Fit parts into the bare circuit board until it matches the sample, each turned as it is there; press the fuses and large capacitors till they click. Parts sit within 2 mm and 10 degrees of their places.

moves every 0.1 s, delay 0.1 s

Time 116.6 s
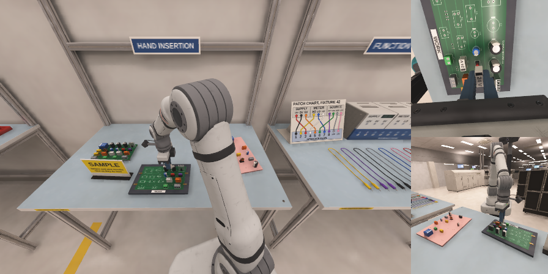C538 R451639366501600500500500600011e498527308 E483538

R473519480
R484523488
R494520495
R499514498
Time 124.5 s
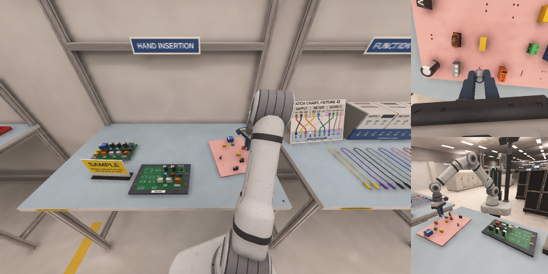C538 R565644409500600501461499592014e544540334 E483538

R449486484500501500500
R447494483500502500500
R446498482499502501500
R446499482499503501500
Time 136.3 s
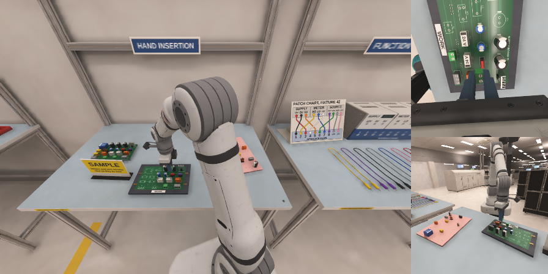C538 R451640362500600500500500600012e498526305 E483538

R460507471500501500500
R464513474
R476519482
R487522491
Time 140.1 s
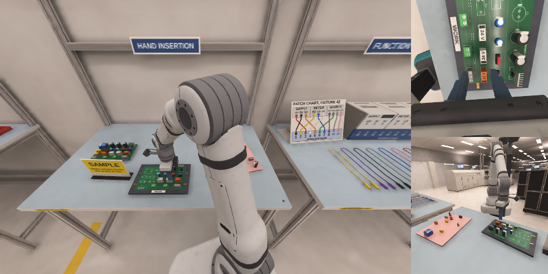C538 R461642357499600500497500600038e502523301 E483538

R554500513500495499500
R554500514500494499500
R554500514500494499500
R554500514500494499500
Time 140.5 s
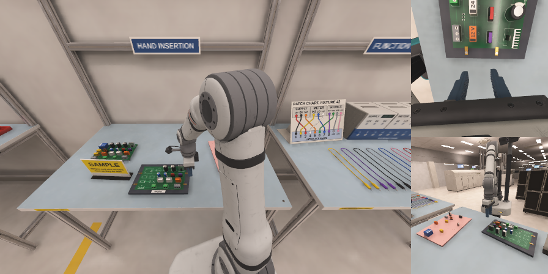C538 R484642362499600500489500599038e512521300 E483538

R554500514500494499500
R554500514500494499500
R554501514500494499500
R554501514501494499500
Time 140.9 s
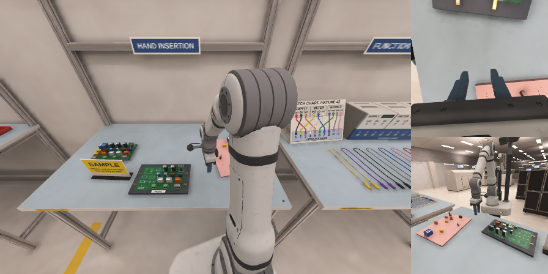C538 R507642368499600500480500598038e519521301 E483538

R554500514501494499500
R554500514500494499500
R554500514500494499500
R554501514500494499500
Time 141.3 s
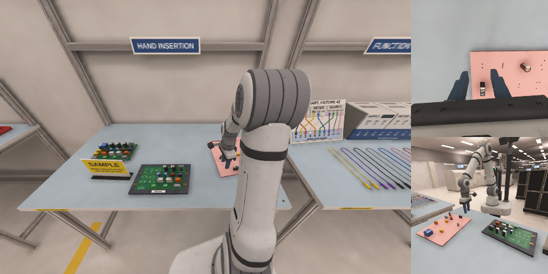C538 R530642374499600500471500596038e526521304 E483538

R554500514500494499500
R554501514500495499500
R554501514500496499500
R551502514500497499500
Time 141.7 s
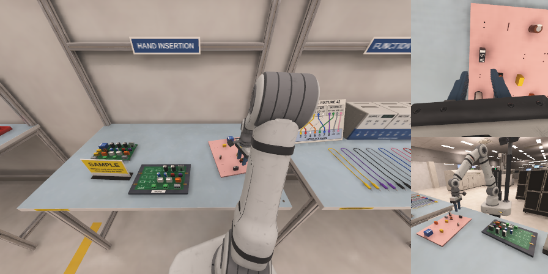C538 R556642380500600500463500593038e537525311 E483538

R548503513
R540505511500499499500
R530507508
R516509504
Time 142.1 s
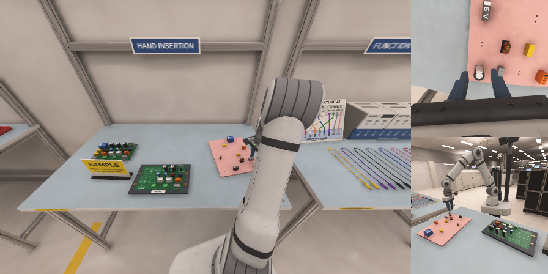C538 R573644385500600500462500592038e545529317 E483538

R506509501
R501506500
hold
hold
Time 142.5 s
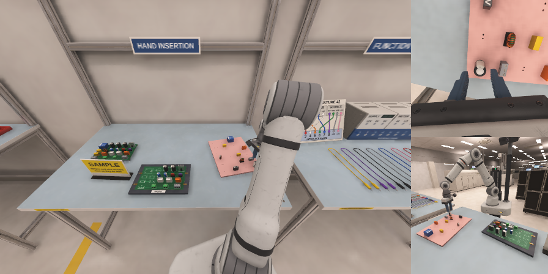C538 R575646385500600500462500592038e546530319 E483538

hold
R500508500
R500515500
R500518501
R500516500
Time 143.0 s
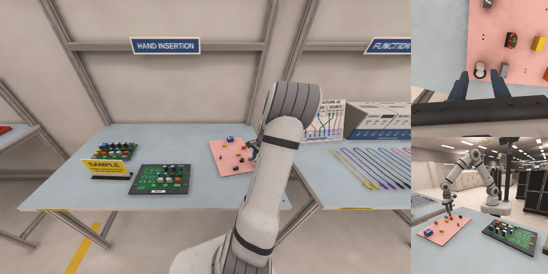C538 R575649385500600500462500592038e547531321 E483538

R500512499
R500508500
hold
R500501500
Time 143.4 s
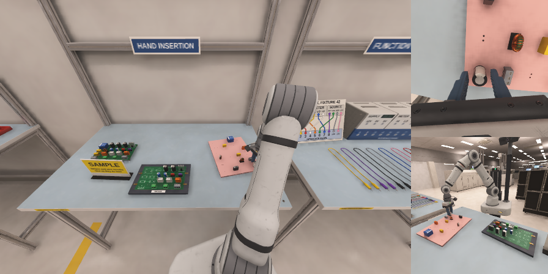C538 R575655385500600500462500592038e548533324 E483538

R500500499500500500461
hold
hold
hold
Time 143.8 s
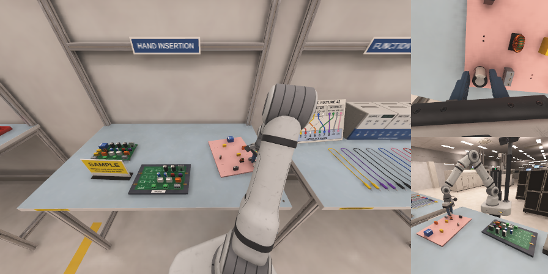C538 R575655385500600500462500592030e548533324 E483538

hold
hold
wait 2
R500495500
R500488500
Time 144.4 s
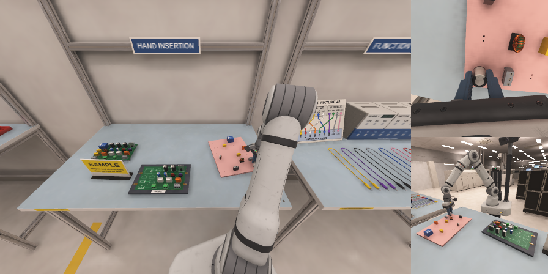C538 R575655385500600500462500592023e548533324 E483538

R495475500
R488465500
R474465499
R460473498500500501500
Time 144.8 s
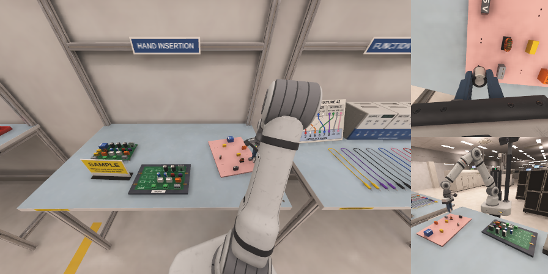C538 R569642385501600500462500592023e543528316 E483538

R450484497500501501500
R447492497
R446497497500502500500
R446499497500503501500
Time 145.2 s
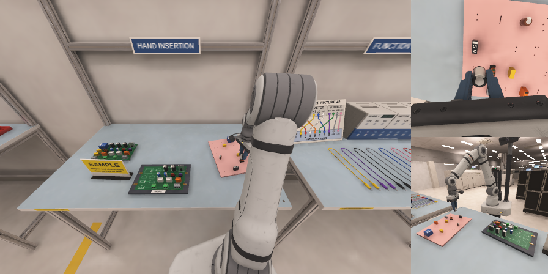C538 R550637384501600500463500593023e535525312 E483538

R446500497500503501500
R446500497500503501500
R446500497500503501500
R446500497500503501500
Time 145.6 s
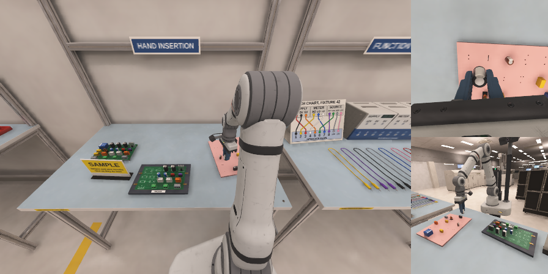C538 R527637383500600500467500594023e527523309 E483538

R445500497500503501500
R445500497500503501500
R446500497500503500500
R446500497500503500500
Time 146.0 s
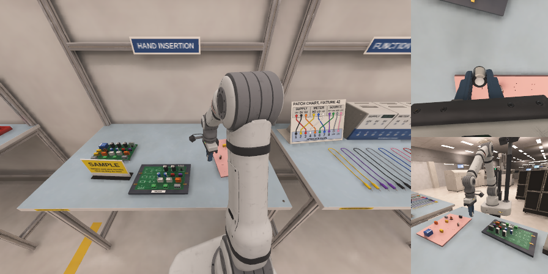C538 R500637381501600500472500596023e517524309 E483538

R445501497500503501500
R446500497500503501500
R446500497500503501500
R446500497500503501500
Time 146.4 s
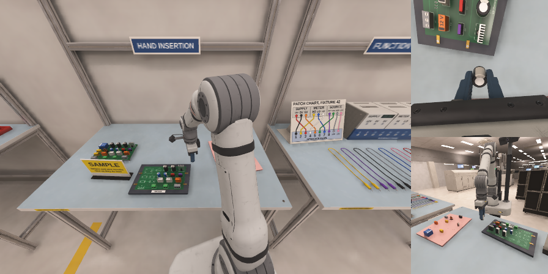C538 R480637380501600500476500597023e510525310 E483538

R446501497500503501500
R446501497
R446501497500502501500
R446503497
